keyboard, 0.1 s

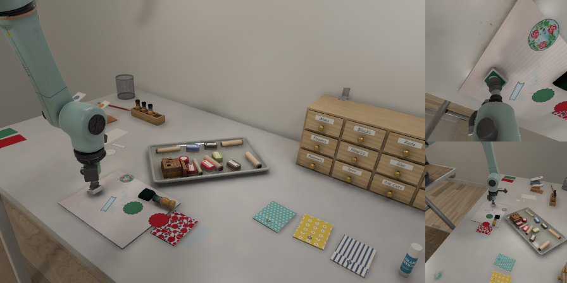R -284 506 645, 0 100 0, 97 0 25, 0. Camera 521, 2 48 88, 100 -4 0

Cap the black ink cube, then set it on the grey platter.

-
